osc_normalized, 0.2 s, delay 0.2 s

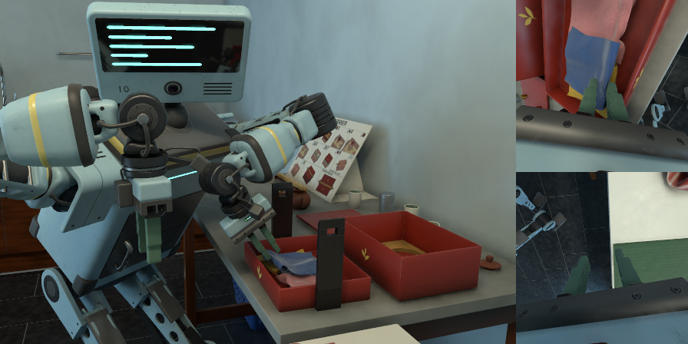R 411 -337 191, 1 0 -100, 88 -48 1, 41. L 398 34 65, 34 43 -83, -52 -65 -55, 16. Base. Camera 955 -837 479, -55 81 -22, 83 56 1

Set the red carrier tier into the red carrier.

[0.000, 0.000, 0.000, 0.000, 0.000, 0.000, 0.26, 0.027, -0.008, 0.104, -0.141, 0.123, -0.001, 0.72, 0.000, 0.000, 0.000]
